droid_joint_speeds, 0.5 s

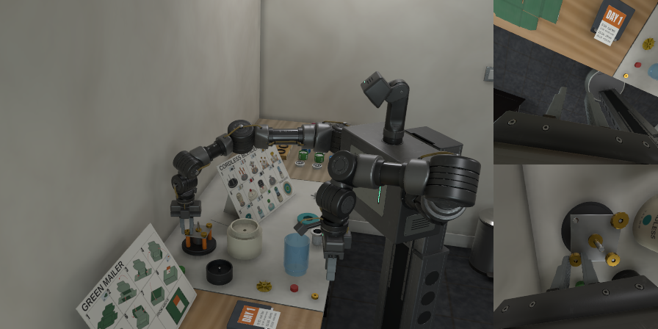R joints 93 26 -115 50 -73 17 47, 655 -367 93, 0 0 -100, -93 36 0, 20. L joints 139 42 -123 121 -74 31 -44, 442 311 326, 0 0 -100, -44 -90 0, 35. Torso joints 740. Base. Camera 1005 1190 1092, -32 -85 -42, -93 36 0

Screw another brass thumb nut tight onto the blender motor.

[-0.01, 0.00, 0.03, 0.00, -0.01, -0.03, 2.05, 1.00, 0.00, 0.00, 0.00, 0.00, 0.00, -0.01, 0.00, 0.68, 0.002, 0.000, 0.000, 0.000]
